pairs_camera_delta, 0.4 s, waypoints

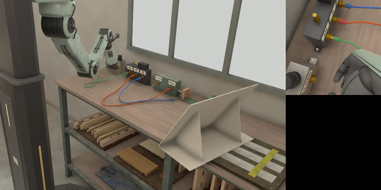R -231 -223 1970, -24 30 92, 42 89 -18, 13, tips 23 34 129, 23 80 130, 8 52 89, -14 48 80. Base. Camera 694, 5 -91 -40

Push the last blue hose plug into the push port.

position x=+119 y=+53 z=-102 rotation rx=-5.7 ry=-1.9 rz=-11.7 thumb thumb_x=+0 thumb_y=-1 thumb_z=+0 index index_x=+0 index_y=+0 index_z=+0 middle middle_x=+0 middle_y=+0 middle_z=+0 ring ring_x=+0 ring_y=+0 ring_z=+0 | base forward=+0 left=+0 turn_left=+0.0
